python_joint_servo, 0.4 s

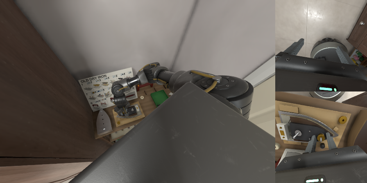R joints 56 24 -92 92 -73 -31 152, 421 -163 859, 0 1 -100, -3 100 1, 34. L joints 0 4 129 38 3 -41 118, -57 452 569, 0 0 -100, 93 -36 0, 110. Torso joints 924. Base. Head -40 55. Camera 105 -46 1609, 44 -37 -82, -64 -77 0
right.servo_j([0.973, 0.417, -1.607, 1.598, -1.275, -0.545, 2.644])
right.gripper.move(0.034)
left.servo_j([-0.004, 0.066, 2.247, 0.655, 0.047, -0.709, 2.062])
left.gripper.move(0.110)
torso.move(0.924)
base.move(0.000, 0.000, 0.000)
head.move(-0.697, 0.959)

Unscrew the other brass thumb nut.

right.servo_j([1.017, 0.411, -1.686, 1.611, -1.232, -0.520, 2.140])
right.gripper.move(0.019)
